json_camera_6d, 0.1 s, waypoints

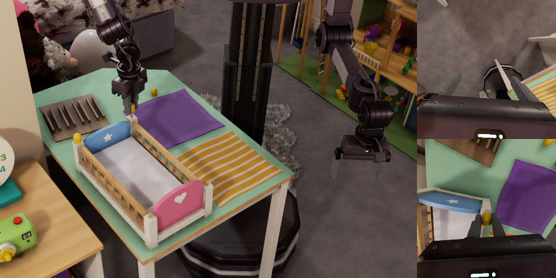R -237 -98 1728, -4 75 66, 55 -53 64, 21. L 398 95 1517, -5 75 66, -100 -4 -3, 110. Base. Camera 1964, 4 -75 -66
{"right": {"position": [-0.237, -0.098, 1.728], "rotation": [-0.836, -0.385, 0.391, 0.547, -0.534, 0.645], "gripper": 0.021}, "left": {"position": [0.398, 0.095, 1.517], "rotation": [-0.006, 0.660, -0.751, -0.999, -0.038, -0.025], "gripper": 0.110}, "base": [0.000, 0.000, 0.000]}

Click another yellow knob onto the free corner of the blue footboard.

{"right": {"position": [-0.236, -0.094, 1.726], "rotation": [-0.836, -0.380, 0.396, 0.548, -0.536, 0.643], "gripper": 0.000}, "left": {"position": [0.398, 0.094, 1.516], "rotation": [-0.006, 0.659, -0.752, -0.999, -0.039, -0.026], "gripper": 0.110}, "base": [0.000, 0.000, 0.000]}
